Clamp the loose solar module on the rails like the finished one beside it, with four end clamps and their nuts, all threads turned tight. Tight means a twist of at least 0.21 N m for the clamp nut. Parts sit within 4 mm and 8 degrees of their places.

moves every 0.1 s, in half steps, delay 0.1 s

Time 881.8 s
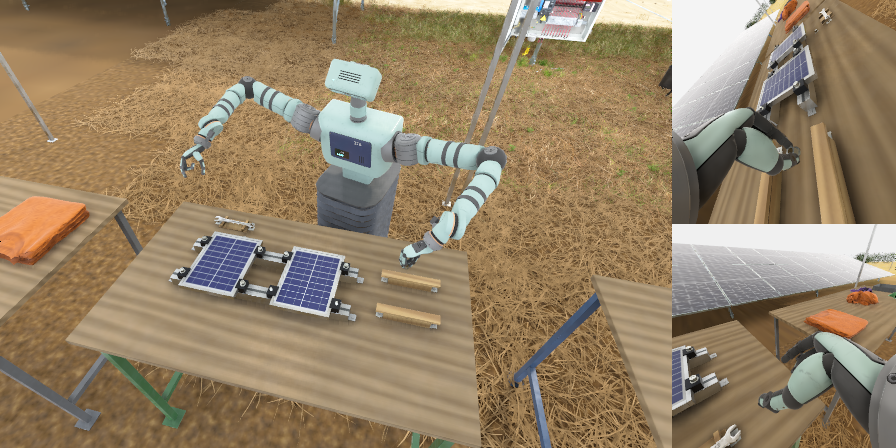C544 R368693514522572434405500468034t513507605i513571605m505536562e407652620 L563713423495600499596505528002t513471604i514450605m506463553e631650483

hold
B502498498
B508492494
B517484488
B525476482
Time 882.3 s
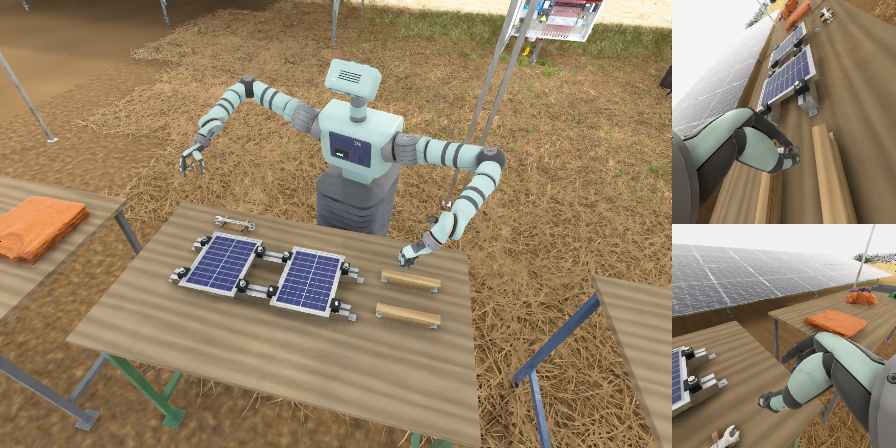C544 R367692515521572434405500469034t513507605i513571605m505536562e405652620 L561713422494600499596506527002t514471604i514450605m506462552e628650482

B532469476
B538463472
B543458469
B545456467
L501496503 B545456466
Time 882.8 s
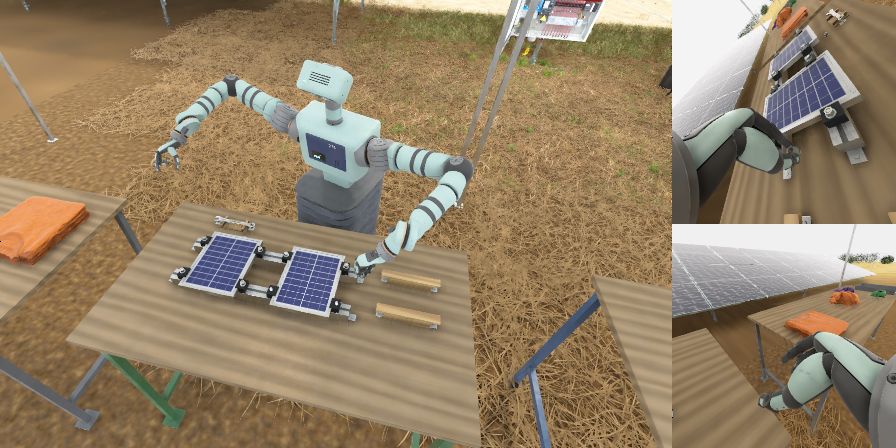C544 R337693523515572432402500478034t513507605i513571605m505536562e386652624 L521713412495600500598505518002t514471604i514450605m506462552e594650465

B544457467
B542459470
B537464473
B531470477
L508496502499500502500 B523477482
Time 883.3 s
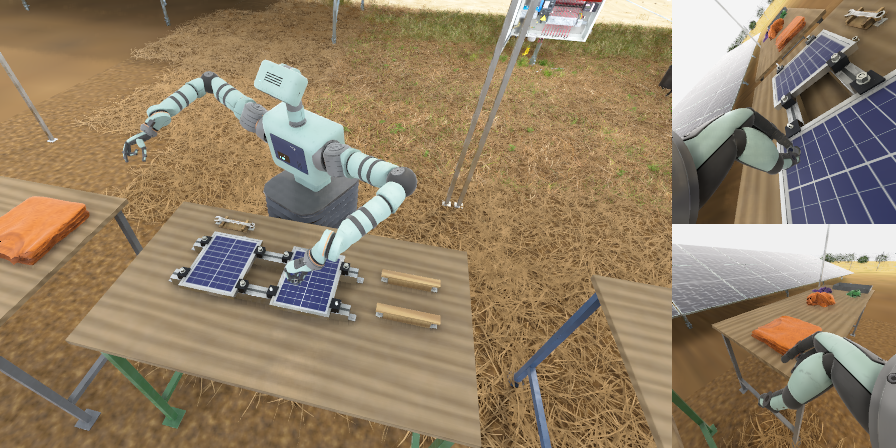C544 R300694538507572431401501490034t513507605i513571605m505536562e362652633 L470713406495600500600505506002t514471604i514450605m506462552e550650450

B515485489
B507494495
hold
hold
hold
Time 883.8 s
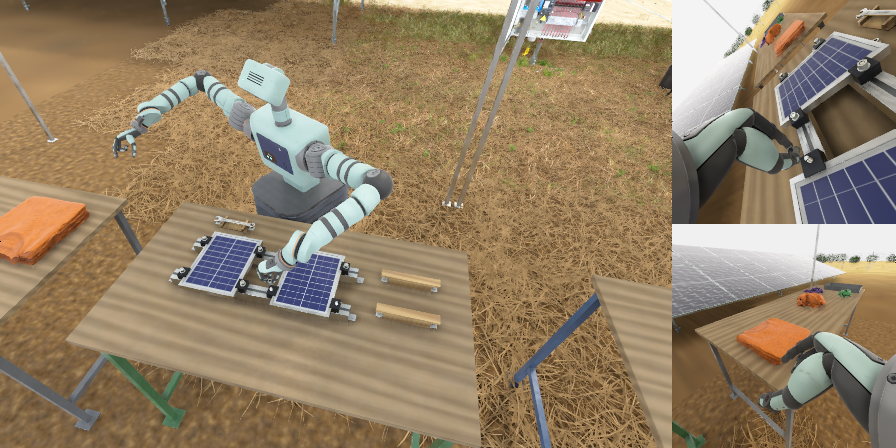C544 R290693544505571430400500494034t513507605i513571605m505536562e355652636 L455713405495600500600505503002t514471604i514450605m506462552e536650447

hold
hold
hold
hold
hold
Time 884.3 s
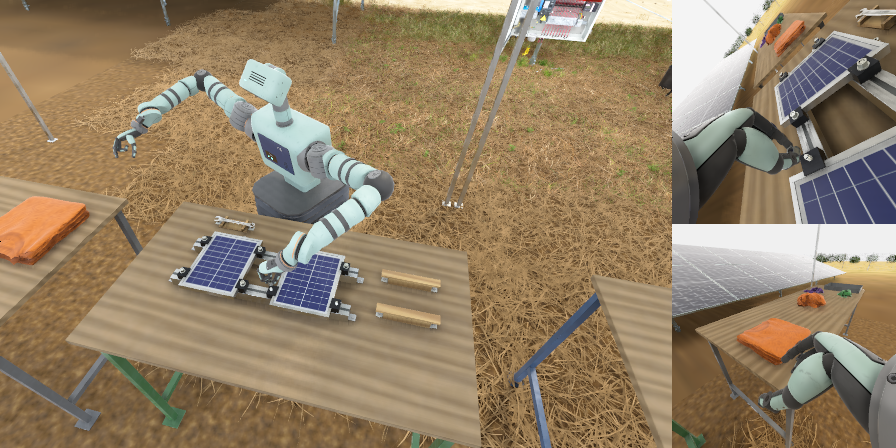C544 R290694543505572430400500494034t513507605i513571605m505536562e354652636 L455713405495600500600505502002t514471604i514450605m506462552e536650446

L502500501
L499504502
L499508502
L499512502
L499514502
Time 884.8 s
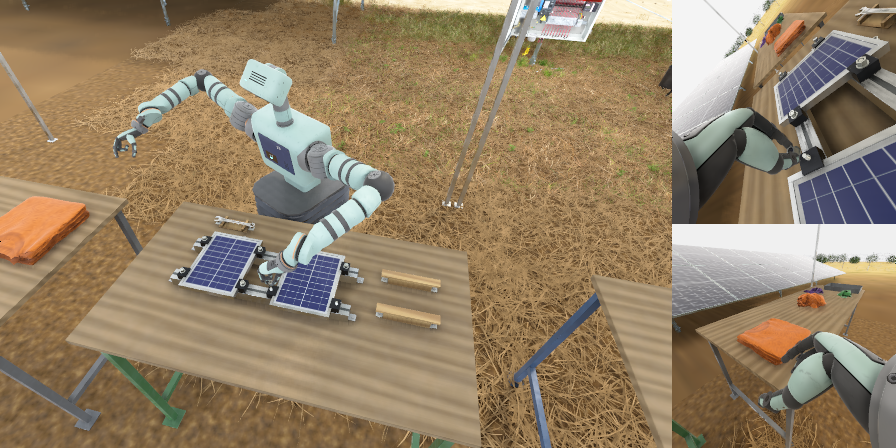C544 R290693543505572430400500494034t513507605i513571605m505536562e354652636 L455715405495600500600505503002t514471604i514450605m506462552e535650446

L499514502
L500510504
L501506503
hold
hold
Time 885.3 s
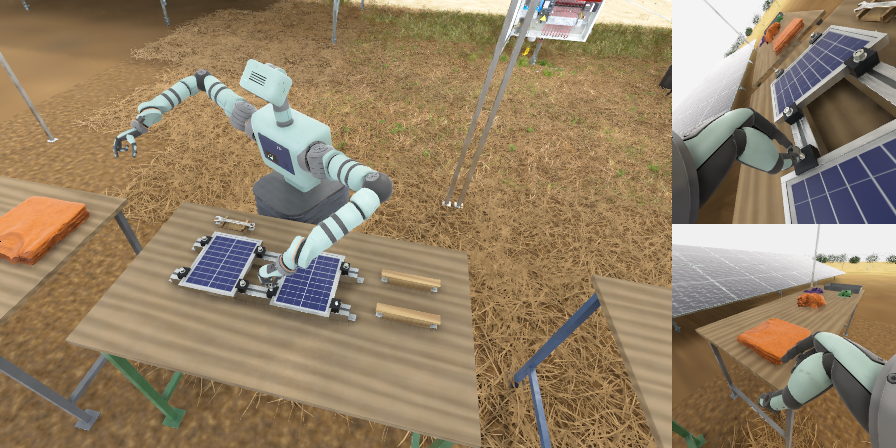C544 R290693543505572430400500494034t513507605i513571605m505536562e355652636 L454718405494600500600506503002t514471604i514450605m506462552e534651445

hold
hold
L501496503t503490497
hold
L499496502
hold
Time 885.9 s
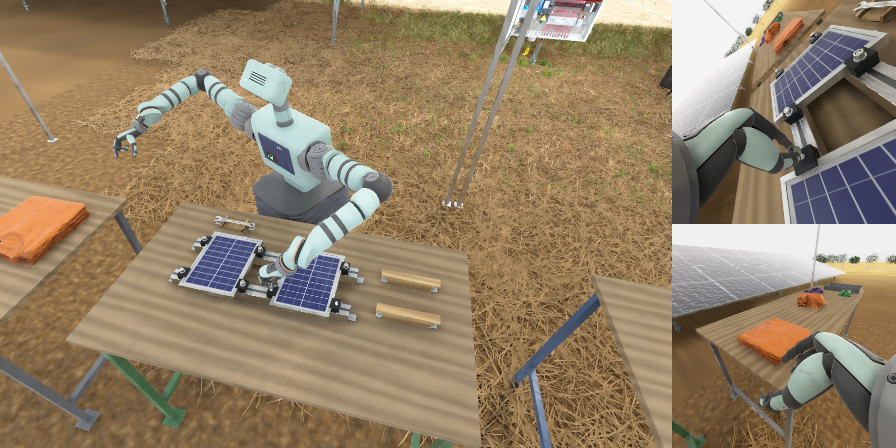C544 R290693543505572430400500494034t513507605i513571605m505536562e355652636 L454718405495600500600505503002t515471604i514450605m506462552e534651445

Lt500490496
hold
hold
L504498502
L504500502
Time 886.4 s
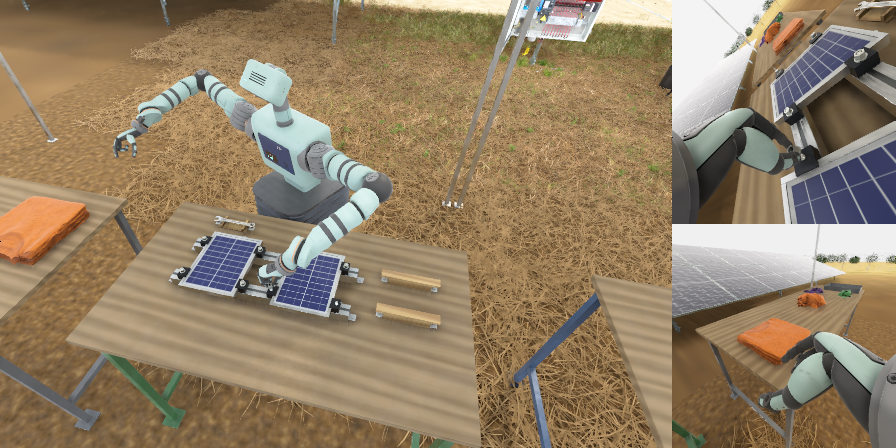C544 R290693543505572430400500494034t513507605i513571605m505536562e355652636 L454718405494600500600506503002t515471604i514450605m506462552e534651445

L502504501498500499500
L502506501
L502506501t499491497
L502504501
hold
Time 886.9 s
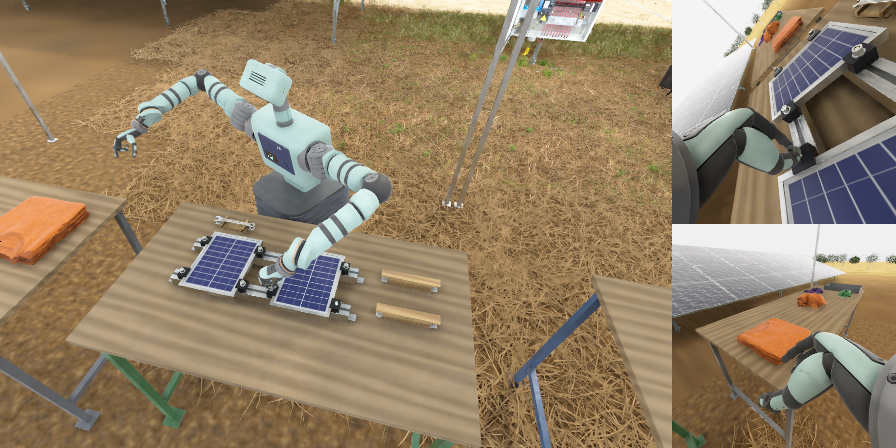C544 R290693543505572430400500494034t513507605i513571605m505536562e355652636 L454720405495600499600505502002t515471604i514450605m506462552e534651444

hold
hold
L502498501t501489497i501511496
L502500501
hold
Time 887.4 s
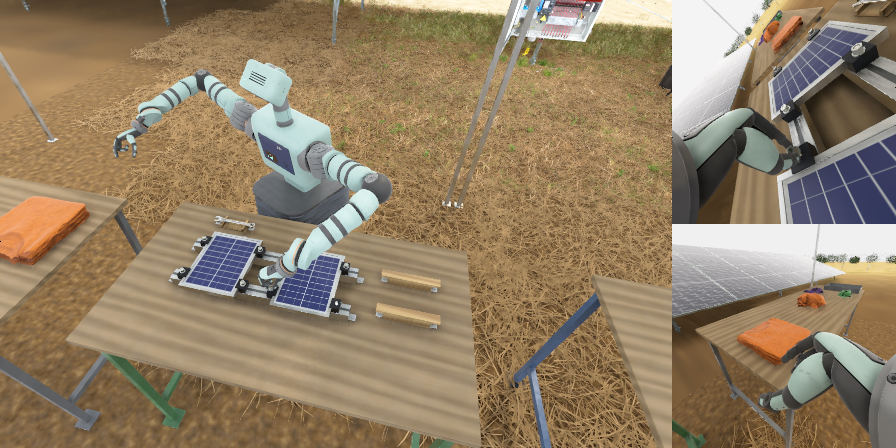C544 R290693543505572430400500494034t513507605i513571605m505536562e355652636 L454720405495600499600505502002t514471604i513450605m506462552e534651444

L502500501500504500500
L502500501500520500500
L502498501500540500500
L502498501500566500500
L502500501500586500500
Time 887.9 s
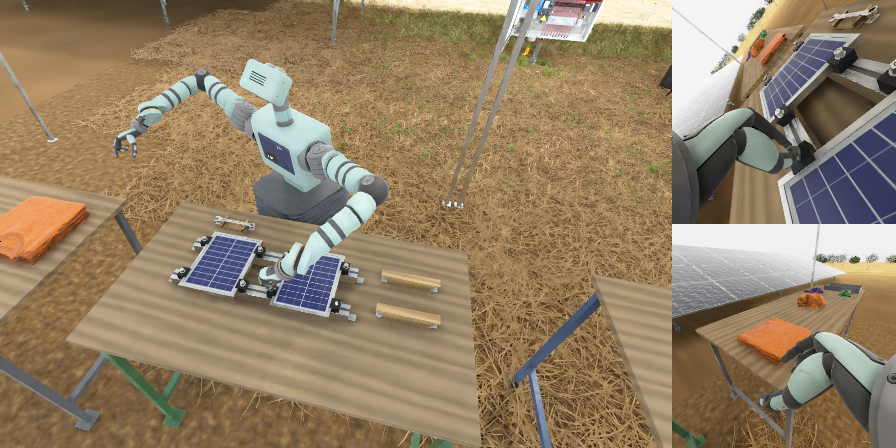C544 R290693543505572430400500494034t513507605i513571605m505536562e355652636 L454721405495600500598505480002t515470604i513449605m506462552e531652443

L500498500500594500500
L500498500500594500500
L499498502500594500500t499490496i502513495e408514468
L501498503498596499500
L502498501498596499500
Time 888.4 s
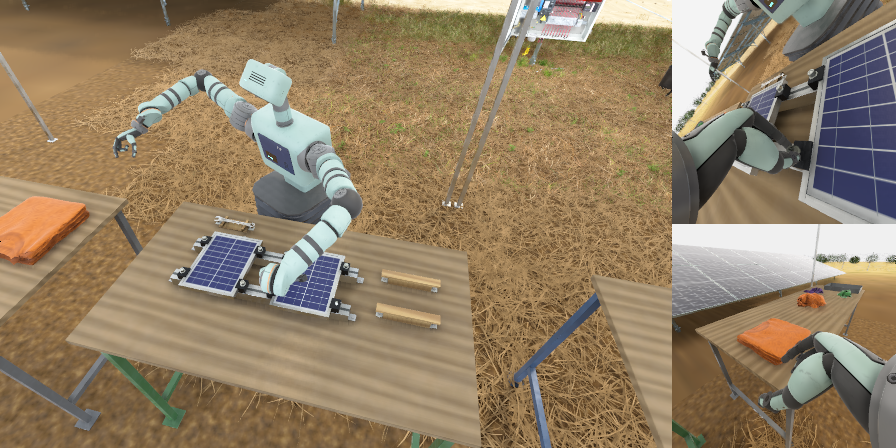C544 R290693543505572430400500494034t513507605i513571605m505536562e355652636 L454721405497600504547505412002t514470604i513450605m506462552e512657433

L502498501498594499500
L499498502498594499500
L501498503498596499500e423480503
L501498503498596499500
L501496503498596499500
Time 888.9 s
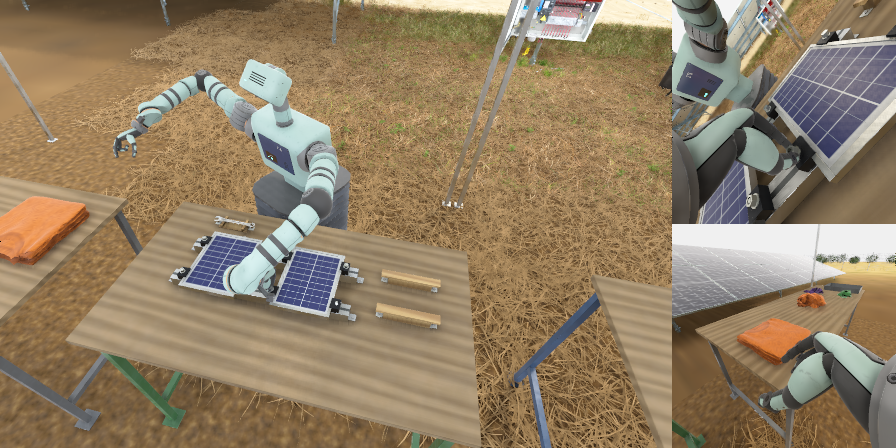C544 R290693543505572430400500494034t513507605i513571605m505536562e355652636 L454721405500600505461505408002t514471604i513450605m506462552e491655431

L501496503498596499500
L502498501498596499500
L502498501498596499500
L502496501498596499500
L504496502498596499500
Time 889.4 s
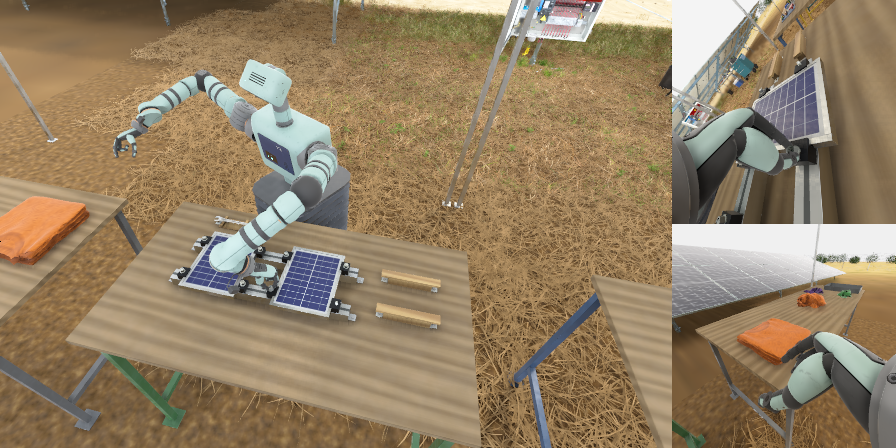C544 R290693543505572430400500494034t513507605i513571605m505536562e355652636 L454721405505600501402505482002t514470604i513450605m506462552e484645434

L504498502499596502500
L504498502499596502500
L504498502500594500500e547482505
L504498502500594500500
L502496501500594500500e570494506
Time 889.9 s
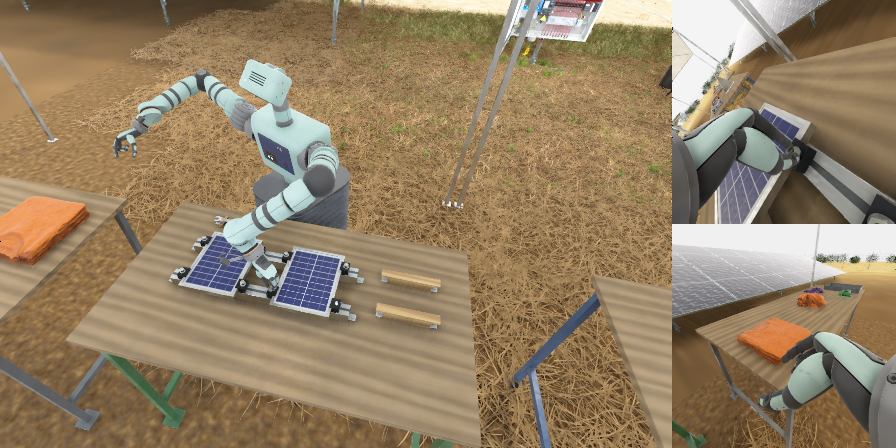C544 R290693543505572430400500494034t513507605i513571605m505536562e355652636 L454721405504600497420505560002t514470604i513450605m506462552e493639436

L504496502500594500500
L504498502501592503500
L504498502501592503500e599526515
L504496502500594500500e605540521
L504496500500594500500t499490497
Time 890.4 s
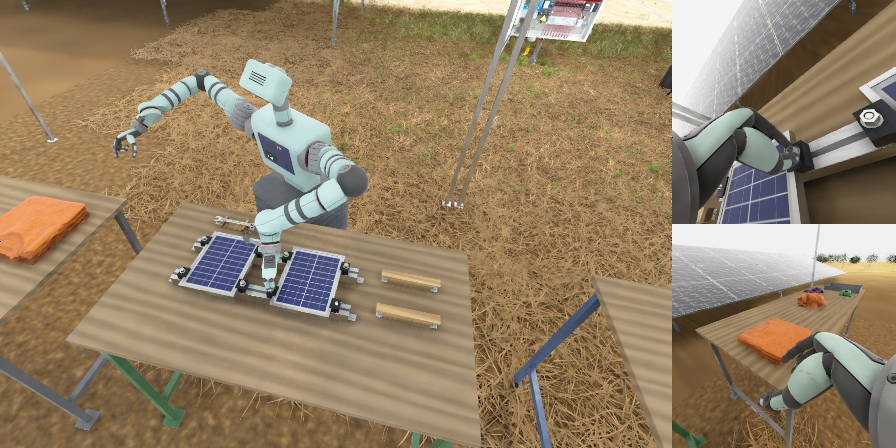C544 R290693543505572430400500494034t513507605i513571605m505536562e355652636 L454721406501600496497504600002t513470604i513450605m506462552e515641439

L503496499501590503500
L504496500501574503500
L504496500499552502500
L503496499499526502500
L503496499502508501500
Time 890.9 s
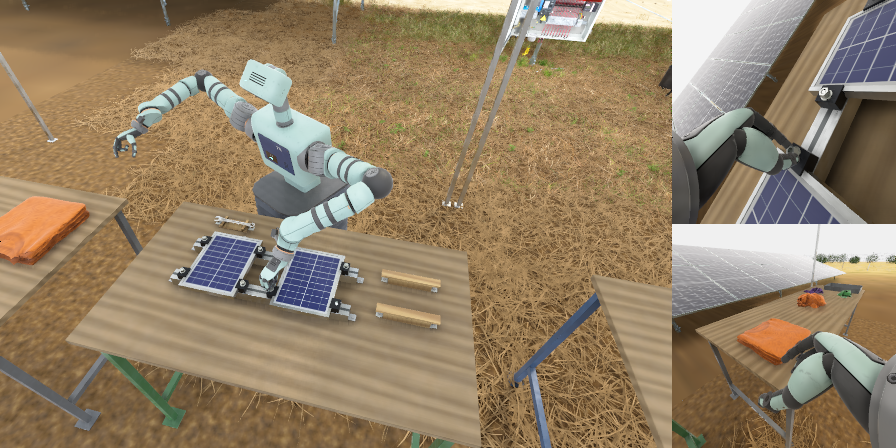C544 R290693543505572430400500494034t513507605i513571605m505536562e355652636 L454721405497600495560506580002t513471604i513450605m506462552e534647446

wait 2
Lt500492498i501509497
Lt500497499i500503499
Lt500501500i500499500
Lt500501500i500499500
Lt500502500i500498500
Lt500502500i500498500
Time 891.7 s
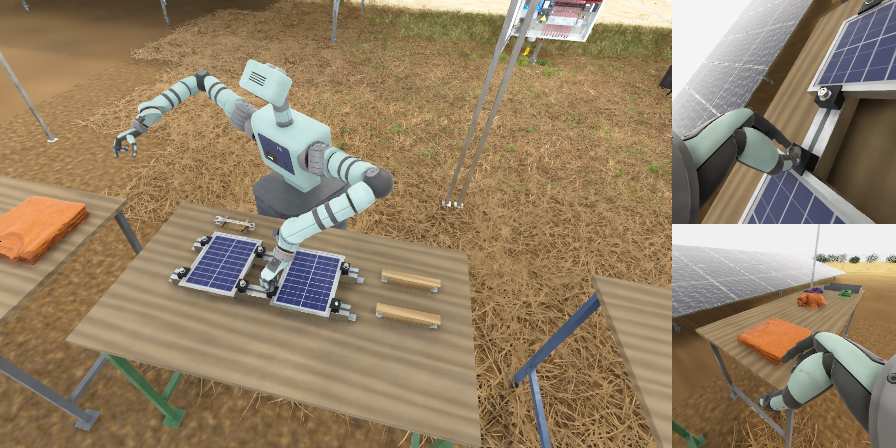C544 R290693543505572430400500494034t513507605i513571605m505536562e355652636 L454721405497600496561505579005t513473604i513448605m506462552e535647446

Lt500504500i500496500
L501496503m500500502
Lt500503500m500501505
Lt500502500
L502498501500498500500m500500505
L502496501500486500500m500500502
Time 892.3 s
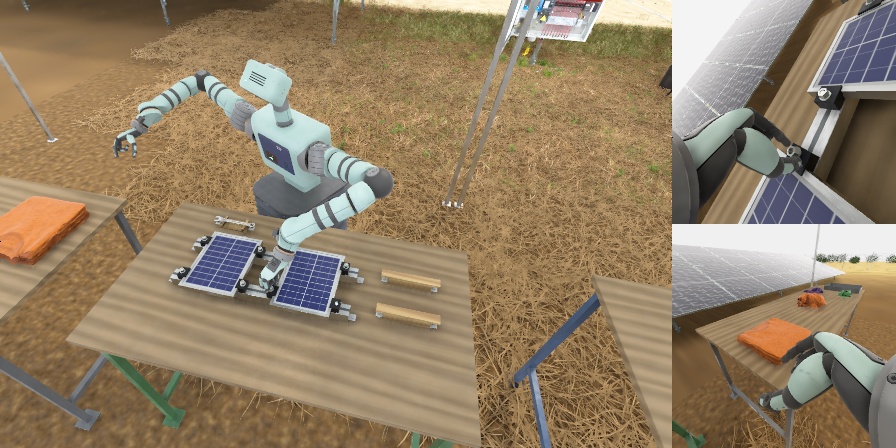C544 R290693543505572430400500494034t513507605i513571605m505536562e355652636 L454721405497600496561505579011t513477604i513444605m506463556e535647446

L502496501500468500500t500501500m500500502
L501496503500440500500m500500502
L501496503500414500500
L499496502500402500500m500500502
L499498502500400500500
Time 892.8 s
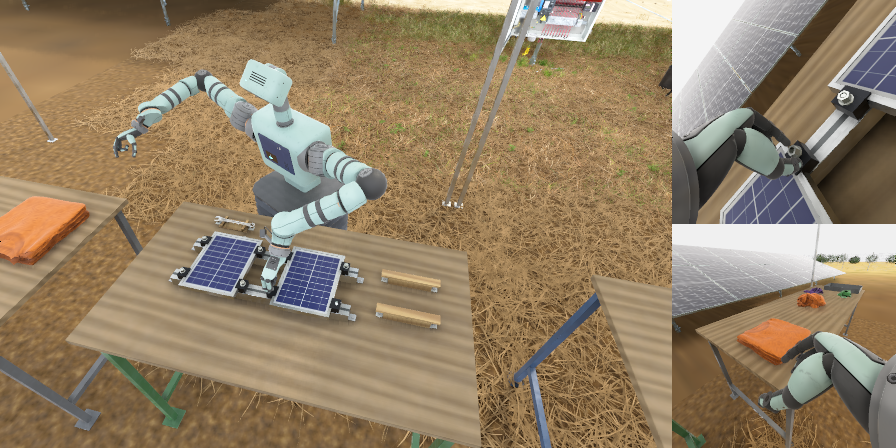C544 R290693543504572430400500494034t513507605i513571605m505536562e355652636 L454720405499600496522504597012t513478604i513444605m506463560e527646442

L499498502499398497500m499500502
L499498502499398497500
L499496502500398500500
L501496503500400500500
L502496501501400498500
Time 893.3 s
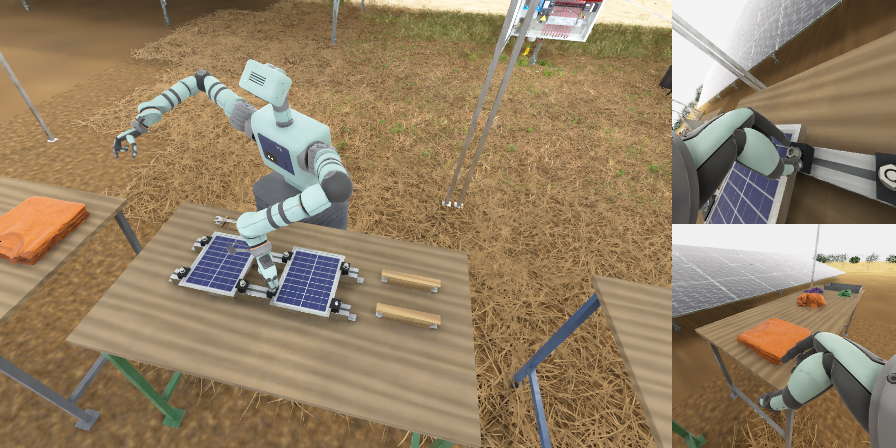C544 R290693543505572430400500494034t513507605i513571605m505536562e355652636 L454721405502600497433504574012t513478604i513444605m505463562e503644435

L502498501501400498500
L500498500500400500500
L501498498500400500500
L503498499500402500500
L503498499500402500500
